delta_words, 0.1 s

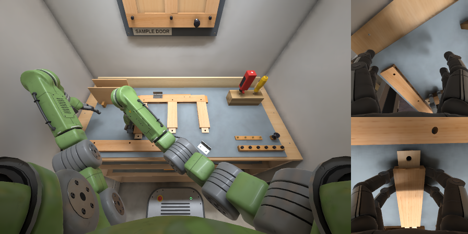R -197 628 342, 0 100 -1, -100 0 -1, 49, tips 18 -32 146, 18 33 146, -18 33 146, -18 -32 146. L -460 556 350, 0 100 0, 54 0 84, 126, tips 18 74 147, 18 -74 147, -18 -74 147, -18 74 147. Base. Head 0 56. Camera 657, 0 83 56, 100 0 0

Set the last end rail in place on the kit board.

R down 1 away 11 tipaway 0 close 15t500532488i500453478m500452477r500545480 L right 0 B500500500
